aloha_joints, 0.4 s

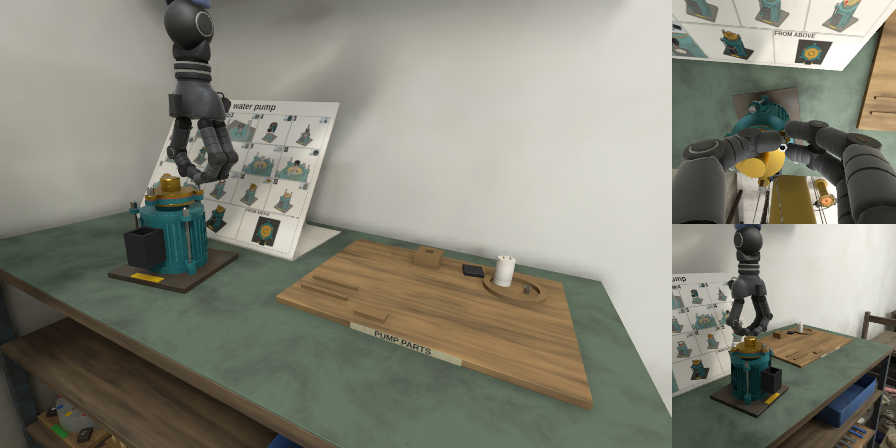R joints 96 28 -118 106 -65 -2 -89, 708 -109 174, 0 0 -100, -25 -97 0, 2, tips 0 -14 158, 15 10 159, -15 12 160. Torso joints 902. Base. Camera 141 -498 303, 93 20 -30, 22 -97 4
[1.667, 0.492, -2.053, 1.844, -1.130, -0.037, -1.561, 0.01, 0.000, -0.014, 0.158, 0.015, 0.010, 0.159, -0.015, 0.012, 0.160, 0.902, 0.000, 0.000, 0.000]

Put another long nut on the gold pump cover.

[1.662, 0.495, -2.054, 1.843, -1.126, -0.040, -1.562, 0.00, 0.000, -0.011, 0.157, 0.015, 0.010, 0.159, -0.015, 0.009, 0.160, 0.902, 0.000, 0.000, 0.000]
